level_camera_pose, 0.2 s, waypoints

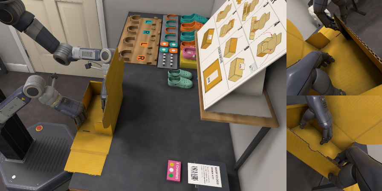R -263 785 584, 5 100 0, 100 -5 -7, 9, tips 15 32 123, 21 59 125, 4 54 125, -12 53 122, -27 55 109. L -151 821 697, 6 100 0, 8 0 100, 87, tips 14 1 125, 21 -99 125, 3 -103 124, -13 -98 121, -28 -98 106. Base. Camera 1618, 2 73 68, 100 -2 0
R434696396505600500600495493009t500500500i500500500m500500500r500500500l500500500 L462705424506600500508500600087t500500500i500500500m500500500r500500500l500500500 B500500500

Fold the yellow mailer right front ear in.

R434696397505600500600495492000t501513496i500492497m500496498r500499500l500499500 L462708425505600502509497600072t501493501i500506501m501502501l500501500
